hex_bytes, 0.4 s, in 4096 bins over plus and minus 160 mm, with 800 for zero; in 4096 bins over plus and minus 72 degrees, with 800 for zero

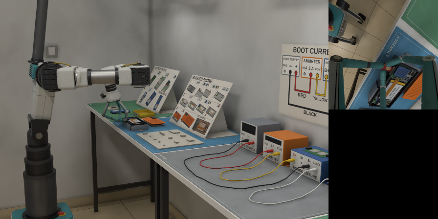R -244 515 2211, 19 98 11, 90 -22 37, 10, tips 0 -6 167, 12 7 167, -13 6 167. Base. Camera 518, 0 19 98, 100 0 0

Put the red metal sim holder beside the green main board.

80483880D800800800FFF800800800800800800800800800800800800
